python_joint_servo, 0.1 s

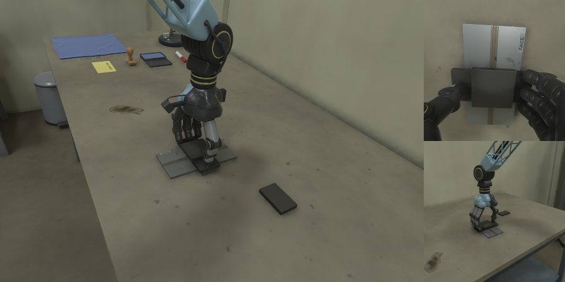R joints 3 61 14 76 -16 46 -74, 862 83 873, 0 2 -100, 0 100 2, 86, tips 0 -57 176, 30 53 178, 0 53 178, -30 52 178. Torso joints 593. Camera 559 -428 1315, 46 67 -58, 86 -51 9
arm.servo_j([0.053, 1.056, 0.253, 1.325, -0.282, 0.794, -1.297])
arm.gripper.move(0.086)
arm.move_thumb(0.000, -0.057, 0.176)
arm.move_index(0.030, 0.053, 0.178)
arm.move_middle(0.000, 0.053, 0.178)
arm.move_ring(-0.030, 0.052, 0.178)
torso.move(0.593)

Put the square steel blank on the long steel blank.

arm.servo_j([0.057, 1.049, 0.257, 1.329, -0.279, 0.797, -1.301])
arm.gripper.move(0.094)
arm.move_thumb(0.000, -0.064, 0.176)
arm.move_index(0.030, 0.054, 0.178)
arm.move_middle(0.000, 0.054, 0.178)
arm.move_ring(-0.030, 0.054, 0.178)
